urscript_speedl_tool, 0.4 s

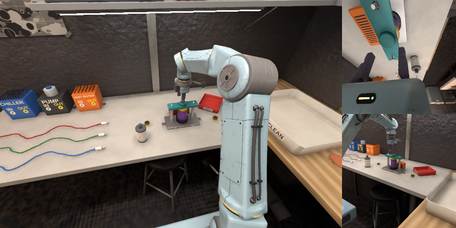R 58 413 608, 0 100 1, 26 1 -97, 56. Base. Head -12 40. Camera 1426, 0 64 77, 100 0 0

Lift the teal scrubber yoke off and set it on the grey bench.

speedl(in_tool([0.021, 0.000, 0.088, 0.01, -0.01, 0.10]), a=5)
rq_move(57)
set_base([0.000, 0.000, 0.000])
set_head([0.00, 0.00])
